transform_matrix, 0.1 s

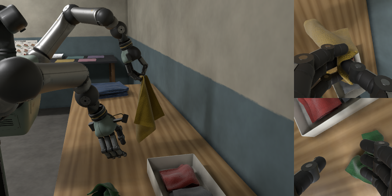R 450 -237 217, 44 10 -89, -35 -90 -28, 49, tips 0 -34 145, 23 33 147, 0 33 147, -23 33 146. L 589 110 400, 43 0 -90, 85 -34 40, 2, tips 0 6 143, 23 -2 144, 0 -13 147, -23 -4 145. Base. Camera 377 -1132 674, 18 94 -29, 98 -19 0
right matrix: 0.827 -0.346 0.442 0.450 -0.431 -0.896 0.104 -0.237 0.360 -0.277 -0.891 0.217; gripper: 0.049; thumb: 0.000 -0.034 0.145; index: 0.023 0.033 0.147; middle: 0.000 0.033 0.147; ring: -0.023 0.033 0.146
left matrix: 0.302 0.852 0.427 0.589 0.942 -0.336 0.004 0.110 0.147 0.401 -0.904 0.400; gripper: 0.002; thumb: 0.000 0.006 0.143; index: 0.023 -0.002 0.144; middle: 0.000 -0.013 0.147; ring: -0.023 -0.004 0.145
base: 0.000 0.000 0.000

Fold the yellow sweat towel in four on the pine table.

right matrix: 0.833 -0.308 0.459 0.453 -0.402 -0.907 0.121 -0.228 0.379 -0.285 -0.880 0.218; gripper: 0.050; thumb: 0.000 -0.035 0.145; ring: -0.023 0.032 0.146
left matrix: 0.380 0.821 0.426 0.579 0.907 -0.422 0.004 0.117 0.183 0.385 -0.905 0.411; gripper: 0.000; thumb: 0.000 -0.004 0.138; index: 0.023 -0.001 0.144; middle: 0.000 -0.002 0.143; ring: -0.023 -0.001 0.143
